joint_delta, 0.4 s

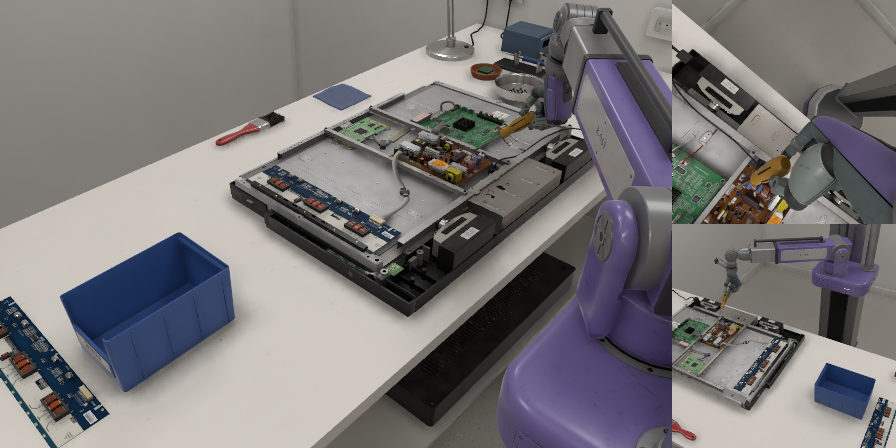R joints 51 94 111 6 -88 130, 487 -474 1005, 71 -1 -70, -70 0 -71, 3, tips 15 29 121, 16 61 122, 7 33 70, -8 29 64, -18 31 57. Torso joints 689. Camera -45 626 1596, 57 -56 -59, -71 -70 -2

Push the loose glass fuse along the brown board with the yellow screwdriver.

R488507515475473512497t504532485i506467486m500500501r500500500l501500500
